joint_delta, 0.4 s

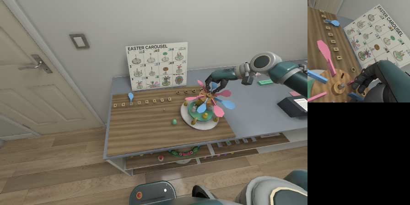R joints 71 86 -73 97 111 -55 -36, 497 -378 195, 2 3 -100, 76 65 4, 16, tips 14 31 125, 24 62 126, 6 62 126, -10 40 63, -21 38 56. Torso joints 754. Base. Camera 127 -17 619, 61 -9 -78, -15 -99 0

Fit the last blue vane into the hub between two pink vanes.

R512499513503497477513501t500500500i500501500m500500500r500500503l501500502 B500500500
